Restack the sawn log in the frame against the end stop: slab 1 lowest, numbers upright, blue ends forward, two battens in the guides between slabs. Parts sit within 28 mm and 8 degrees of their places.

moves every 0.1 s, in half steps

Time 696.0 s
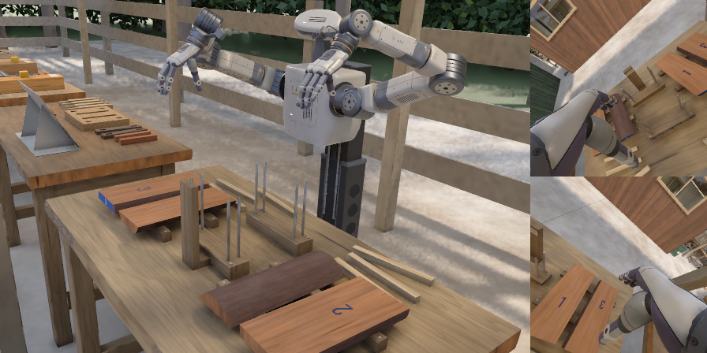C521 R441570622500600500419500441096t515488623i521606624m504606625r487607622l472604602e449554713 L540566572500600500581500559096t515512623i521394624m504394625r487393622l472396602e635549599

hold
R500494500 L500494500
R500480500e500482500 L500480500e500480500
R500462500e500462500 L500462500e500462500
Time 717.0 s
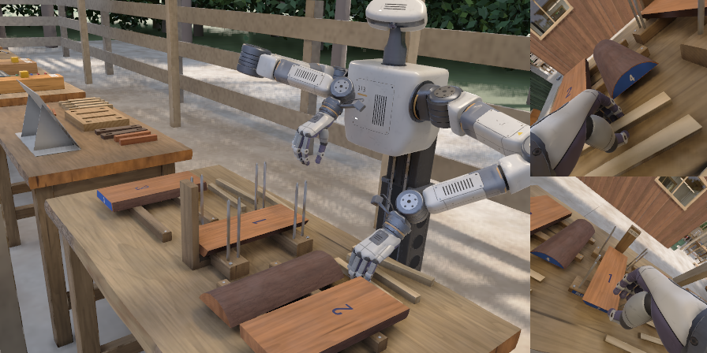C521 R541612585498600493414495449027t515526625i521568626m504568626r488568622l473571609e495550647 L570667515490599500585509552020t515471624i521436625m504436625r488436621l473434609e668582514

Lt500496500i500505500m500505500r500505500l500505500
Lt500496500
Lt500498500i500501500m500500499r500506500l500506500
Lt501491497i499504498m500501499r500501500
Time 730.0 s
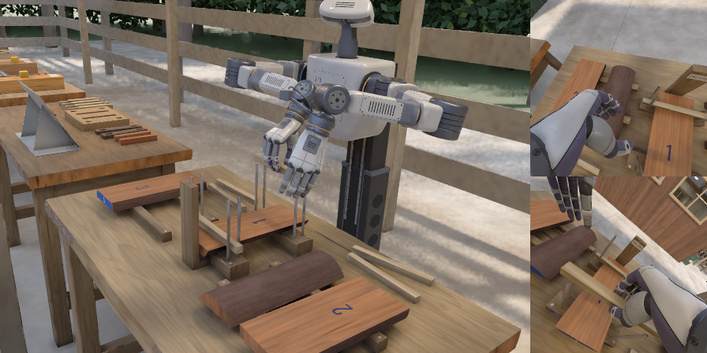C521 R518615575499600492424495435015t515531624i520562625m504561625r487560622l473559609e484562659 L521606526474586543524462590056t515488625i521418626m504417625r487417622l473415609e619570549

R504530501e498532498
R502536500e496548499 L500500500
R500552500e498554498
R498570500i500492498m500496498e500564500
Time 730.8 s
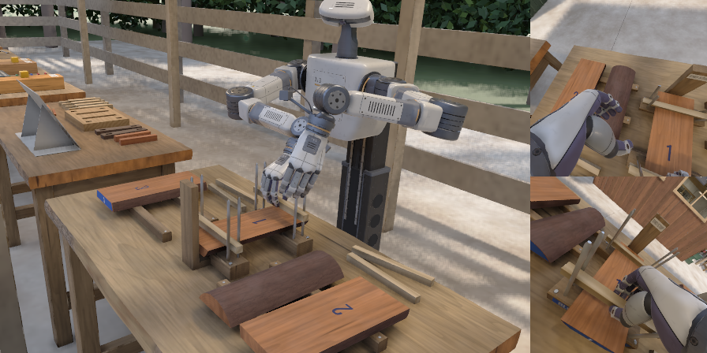C521 R518643575500600493424495435015t515532624i521562625m504561625r487560622l473559609e485587659 L520606526474586543524462590056t515488625i521418626m504417625r487417622l473415609e619570549

R500556500e507538505
R502538502t499512497i500493498m500497499e505530505
R500518502t499504499i500498500m500499500r500499500e501520506
Rt500499500i500501500m500501500r500501500l500501500
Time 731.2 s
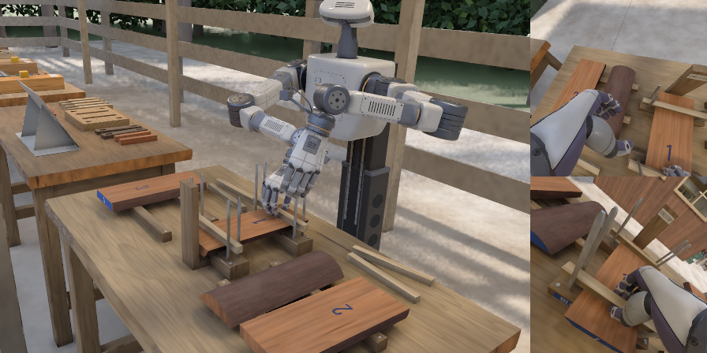C521 R518650575499600492424495435016t515531624i521563626m504562625r487561622l473559609e486594660 L521606526474586543524462590056t515488625i521418626m504417625r487417622l473415609e619570549

Rt500497500i500503500m500503500r500503500l500504500
Rt500495500i500505500m500505500r500505500l500506500
Ri500504500
Rm500502500r500503500
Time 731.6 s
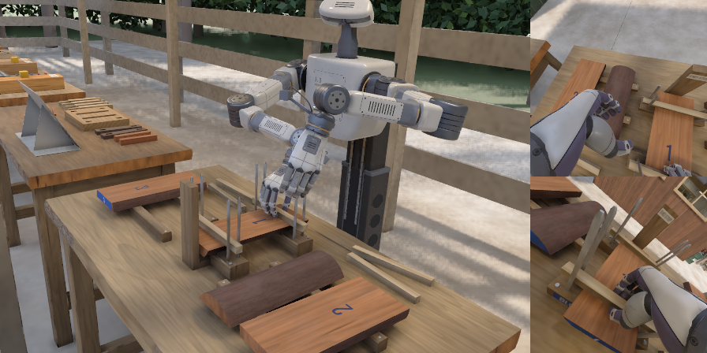C521 R518650575499600492424495435025t515527624i521567626m504567625r487566622l473565609e486594660 L520606526474586543524462589056t515488625i521418626m504417625r487417622l473415609e619570549

Rt500497500
hold
hold
Rt500498500
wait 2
R500478500t500486500i500512500m500512500r500514500l500515500
R496454499500502500500t500476499i500519499m500516500r500515500l498522500
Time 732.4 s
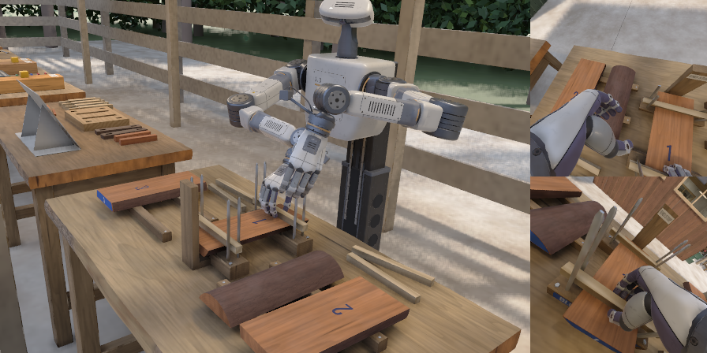C521 R518649575499600492424495435032t515522624i521570626m504569625r487569622l473568609e486594660 L520606526474586543524462589056t515488625i521418626m504417625r487417622l473415609e619570549

R479434503498510498500t500483500i500516500m500516501l499520500
R462428508497518493500t500493500m500510500r500510499l500510499 L498500502500498500500
R446420509495526493500 L478498508504494499500
R437416512493528491500r500505500e469446517 L454498521510488500500
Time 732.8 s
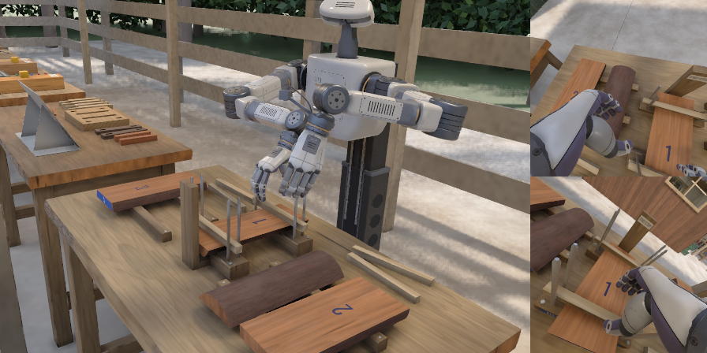C521 R512634576502600490417496444065t515506624i521586626m504585625r487585621l472588609e482587662 L519606526473586544522462590056t515488625i521418626m504417625r487417622l473415609e617570549

R429418512493532491500t500501500e466438523 L426498532516480501500
R423422513493532491500e468428523 L408498539520474499500
R418428515491534490500e469442527 L395496545523472498500e398488501
R414434516491534490500 L393494547523472498500
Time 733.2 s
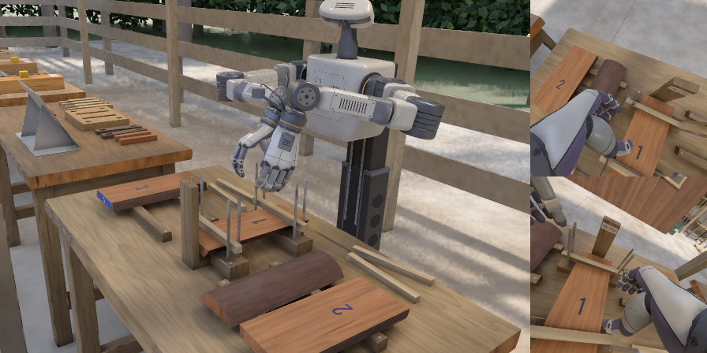C521 R497618578505599484406499465064t515507624i521586626m504586625r487587622l472588609e475574667 L502605534466580550508450586056t515488625i521418626m504417625r487417622l473415609e601569548

R408448517493534491500 L393490547522472500500
R402460518493532491500 L395490547522470500500
R398476517493532491500 L399486544522470500500
R393488518493532493500 L406484543520472499500
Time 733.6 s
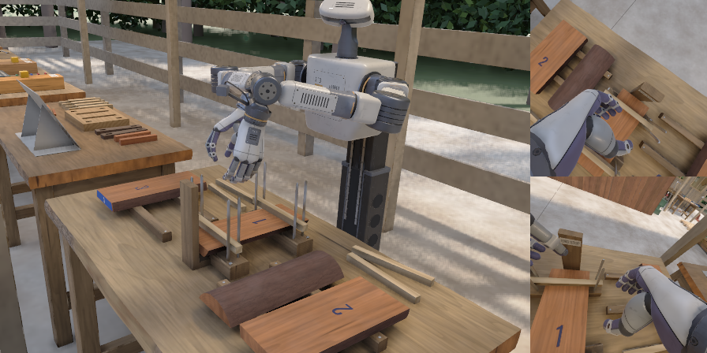C521 R477609582508597478401505487064t515507624i521586626m504586625r487587622l472588609e469570673 L480602543456572554490437577056t515488625i521418626m504417625r487417622l473415609e580567552

R393496518493532493500 L425486534516480501500
R393500520491530492500 L449490524512486500500
R400502517493528493500 L474494512
R410502515493526493500
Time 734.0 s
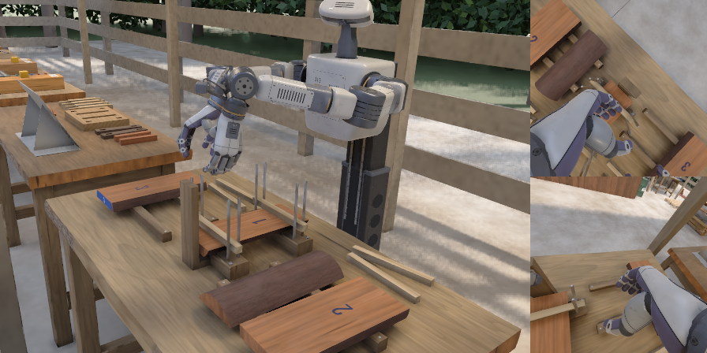C521 R456609585508595471401510508064t515507624i521586626m504586625r487587622l472588609e466571679 L468600549450567555482430569056t515488625i521418626m504417625r487417622l473415609e568565557

R429500512495522495500
R450500508496514497500
R475500504498508498500
R491500503
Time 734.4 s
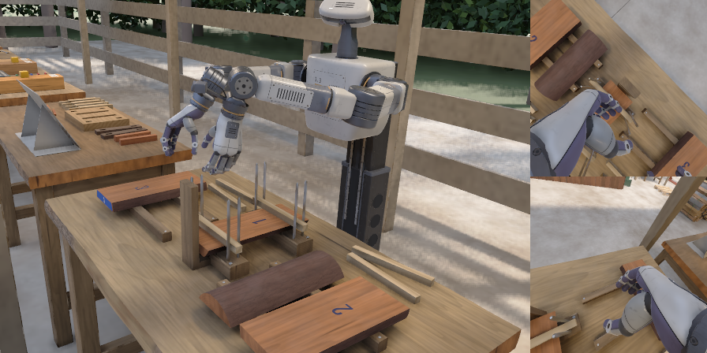C521 R445609587507594468403514519064t515507624i521586626m504586625r487587622l472588609e465571681 L468600549450567555482430569056t515488625i521418626m504417625r487417622l473415609e568565557

hold
hold
R500500500
B500502501
B500509503
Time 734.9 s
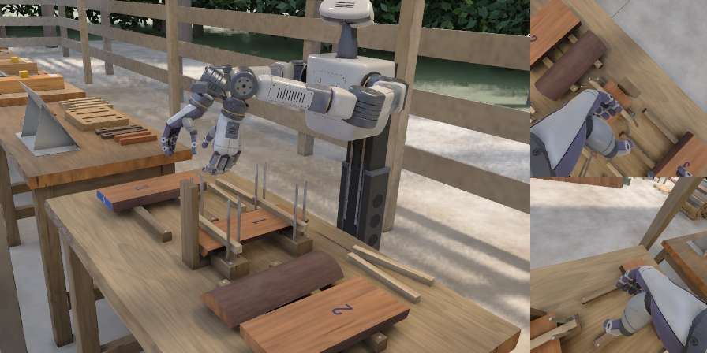C521 R445609587507594468403514519064t515507624i521586626m504586625r487587622l472588609e465571680 L468600549450567555482430569056t515488625i521418626m504417625r487417622l473415609e568565557

B500519506
B500529510
B500538513
B501547515
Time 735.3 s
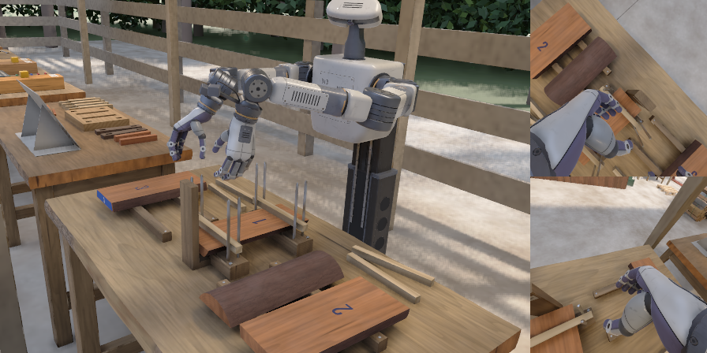C521 R454609574508594468402514516064t515507624i521586626m504586625r487587622l472588609e472571668 L479600537449567553480430569056t515488625i521418626m504417625r487417622l473415609e579565548

B502554517
L500500498 B503560520
B504563522
B504567522
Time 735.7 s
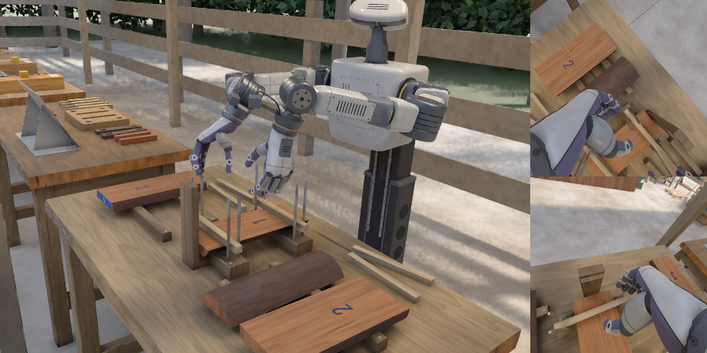C521 R475609546510594468402514511064t515507624i521586626m504586625r487587622l472588609e488571641 L502600510446567551476430568056t515488625i521418626m504417625r487417622l473415609e601565527

B506568523
B508569523
B508567522
B509564521
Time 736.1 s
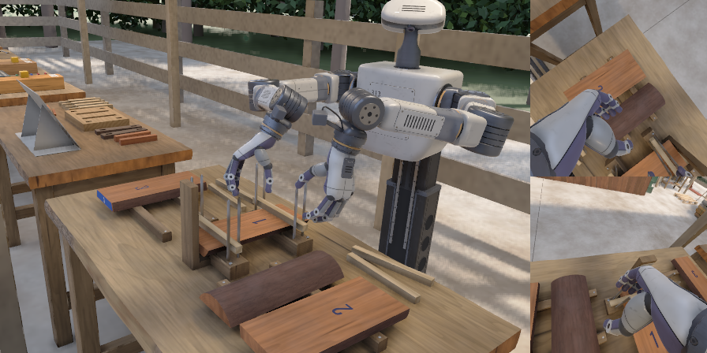C521 R501609513512594469401514504064t515507624i521586626m504586625r487587622l472588609e507571609 L530600479442567547472430566056t515488625i521418626m504417625r487417622l473415609e628565503

B510559520
B509553518
B508545516
B508537513
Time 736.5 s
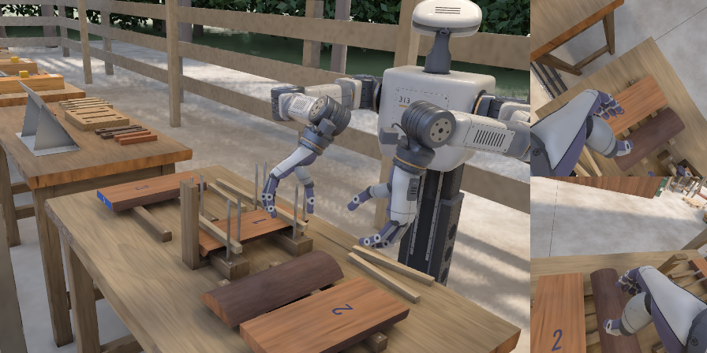C521 R523609487513594470401514499064t515507624i521586626m504586625r487587622l472588609e523571584 L554600455440567544469430564056t515488625i521418626m504417625r487417622l473415609e649565484

B507529510
B504521507
B502510504
hold
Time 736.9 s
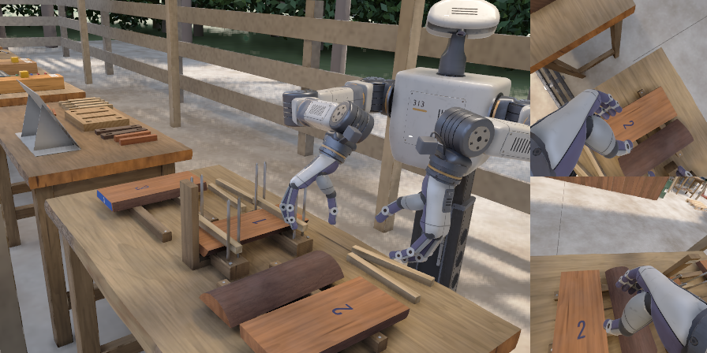C521 R532609477514594470401514496064t515507624i521586626m504586625r487587622l472588609e529571573 L563600445439567542467430563056t515488625i521418626m504417625r487417622l473415609e658565477

hold
hold
hold
hold
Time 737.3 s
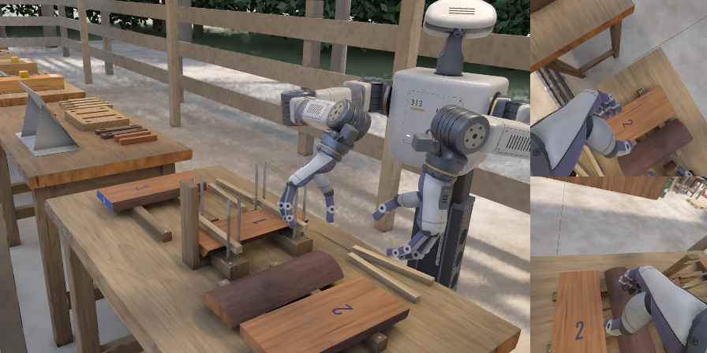C521 R530609478515594470401514496064t515507624i521586626m504586625r487587622l472588609e529571573 L562600446439567542467430563056t515488625i521418626m504417625r487417622l473415609e657565477

hold
hold
hold
hold
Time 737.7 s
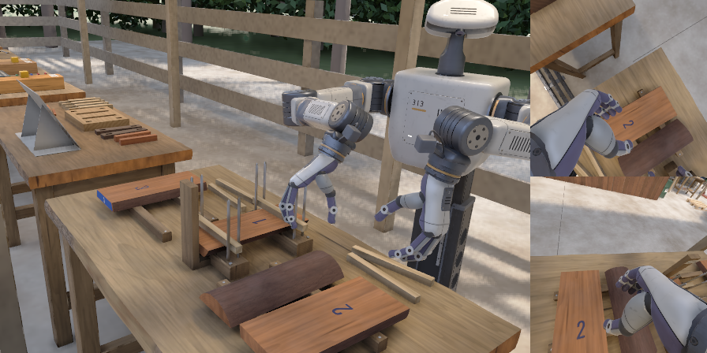C521 R531609477514594470401514496064t515507624i521586626m504586625r487587622l472588609e529571573 L562600446439567542467430563056t515488625i521418626m504417625r487417622l473415609e658565477

hold
R500502498500502500500 L500504498
R500514498499512496500 L498518498
R500530498495524491500 L494538499
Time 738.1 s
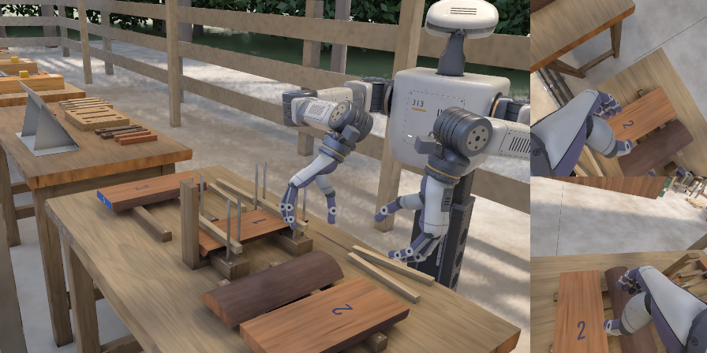C521 R531610477514594469401515499064t515507624i521586626m504586625r487587622l472588609e529571573 L562601445439567542467430563056t515488625i521418626m504417625r487417622l473415609e658566477

R499550496494538487500 L488560498
R499560492492548485500 L483576495
R500568490493554483500 L479588492
R500566488491556482500 L477590492500498500500
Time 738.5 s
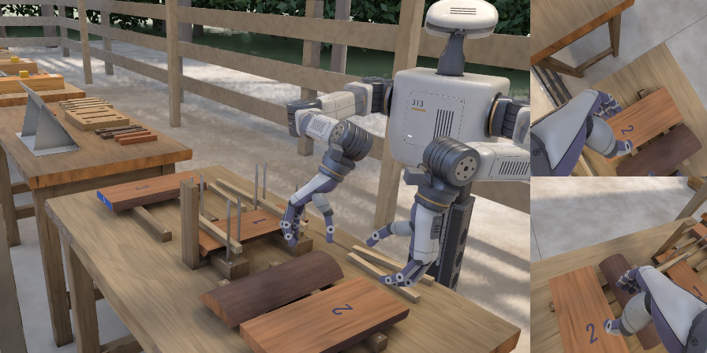C521 R531621476513591460408526528064t515507624i521586626m504586625r487587622l472588609e533578569 L559615445439567542467430563056t515488625i521418626m504417625r487417622l473415609e655573477

R500566486491556482500 L469588493
R501566484491554482500 L465584490
R499566480493552483500 L461578489
R500566478492548485500e555510463 L465572490
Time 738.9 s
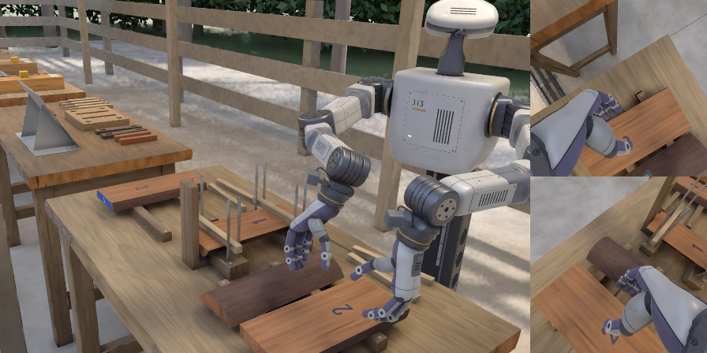C521 R530634472507587451429539558064t515507624i521586626m504586625r487587622l472588609e542584563 L553632443439567542467430563056t515488625i521418626m504417625r487417622l473415609e646580481

R501556484494536489500e542498471 L477558494
R499540492495524493500 L490542496
R500520500499512496500 L498520500
R502508500 L498506502
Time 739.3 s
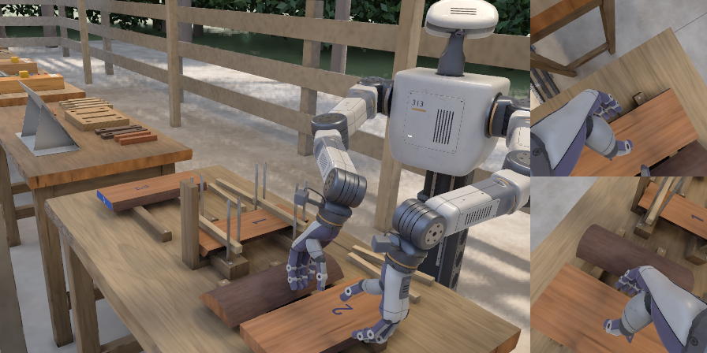C521 R530643470503585447444545570064t515507624i521586626m504586625r487587622l472588609e549585559 L549642442439567542467430563056t515488625i521418626m504417625r487417622l473415609e640585484

R500500500
L500500500
hold
hold
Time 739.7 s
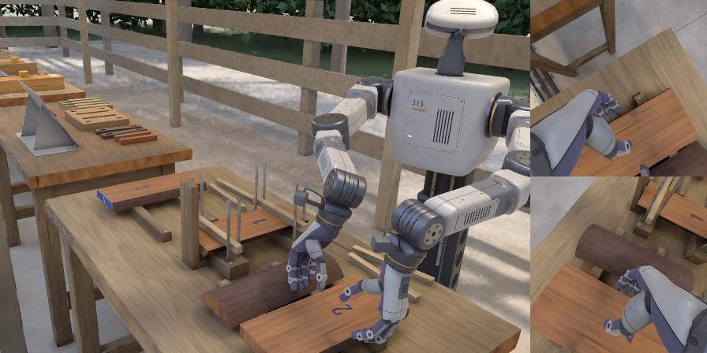C521 R530643470503585448444545570064t515507624i521586626m504586625r487587622l472588609e549585559 L549642442439567542467430563056t515488625i521418626m504417625r487417622l473415609e640585484

R500520500 L500512500
R500540498498498502500 L500526500
R505546493 L498544500
R508536489 L498552500500498500500
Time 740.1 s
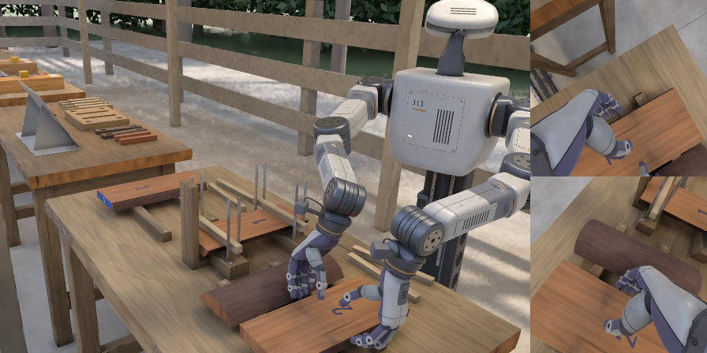C521 R530649469503585447443545569064t515507624i521586626m504586625r487587622l472588609e551588558 L549646442439567542467430563056t515488625i521418626m504417625r487417622l473415609e639587485

R510526488498500502500 L498556502
R510522488496500499500t500497500i500504499m500504500r500503500l501501500 L498552502
R508526491491500494500r500503500 L497544506
R505532495486500487500t500505500i500501500m500501500r501500500l500497500 L492530509
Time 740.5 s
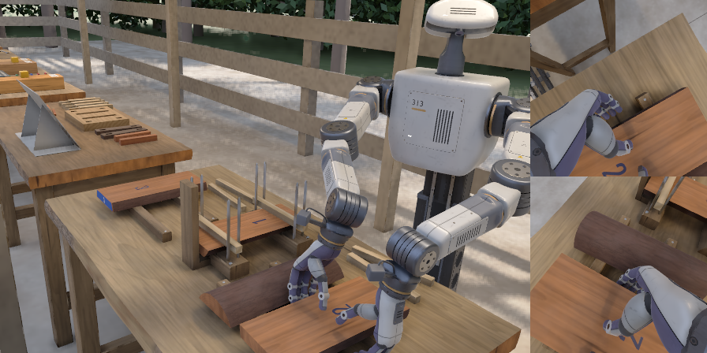C521 R532654467503583445443547568071t515505624i521591625m504591625r487590622l473589609e554590557 L548656443438567541466430563056t515488625i521418626m504417625r487417622l473415609e636592487

R503532494479500482500t501510500i500494501m500496500r500499500 L490518512
R503522492473500479500t501522499i500488501m500492500r500498500 L487504518
R503510494473500481500t502529495i500481499m500490499r500496500l500498501 L486498520
R503500494476498484500t502529494i500482499m500492499 L489496518
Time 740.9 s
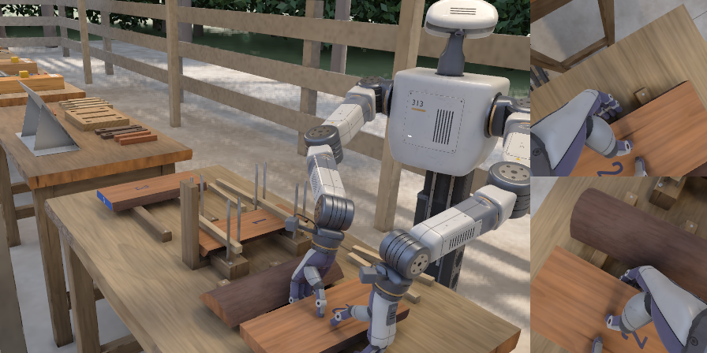C521 R533658466513572432451564559053t516518624i521587625m504584625r487588622l473587609e544595564 L546659446438567541466430563056t515488625i521418626m504417625r487417622l473415609e636593488

R503500494486498489500t501524494i500481498m500491499r500496500l500495501
Rt499512498i500484499r500497500l500499500 L498500502
R505502495t498504499i500488499m500498500
Rt498506499i500487499r500498500l500496501 Lt500493500i499500500m500506500r500506500l500506500
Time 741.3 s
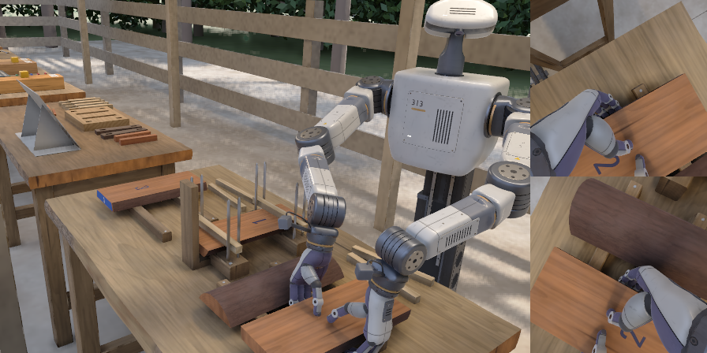C521 R533658465517566427454571553041t517524624i521584625m504577624r488584622l473586609e541597568 L545658447438567541466430563056t515488625i521418626m504417625r487417622l473415609e636593488

Rt499517496i500481498m500497500r500496500l500498500 Lt500487500m500512500r500512500l500512500
Rt499524493i499479497m500495499 Lm500512500r500512500l500511500
Rt500527492i499477497m500493499r500496499 Lt500489500m500512500r500513499l500502500
Rt500528491i500477496m500493499r500495499l500499500 Lt500495499i500503500m500500499r500499499
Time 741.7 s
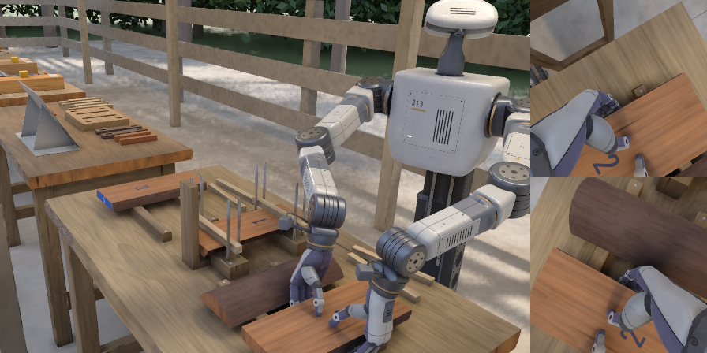C521 R533658465517566427454571553040t517523624i520582625m504575624r488580622l473584609e541597568 L545658447438567541466430563043t515480625i521417626m504427626r487429622l472423609e636593488

Rl500498500 Lt501482495i500510499m500502498r500496500l501501500
Rt500528491m501495499r500496500 Lt503471490i500516498m500505497
Lt503469490i500517498m500508497r501501500l500503500
Rt499528491r500497500l500498500 Lt502469490i500519497m500511497r501505499
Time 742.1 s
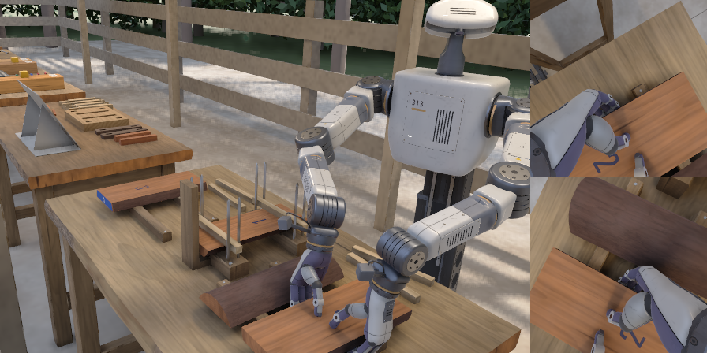C521 R533658465518565426455572552039t517524624i521581625m504574625r488575621l473583609e540597568 L545658447438566542467429562039t516476624i521418625m504426625r487426622l472421609e636593488

Lt501471490
Ri499478497r500497500 Li500519497m501511497r500505499l501504500
Lt501470490r500504499l501504500
hold
Rm500495498r500497500l501498500
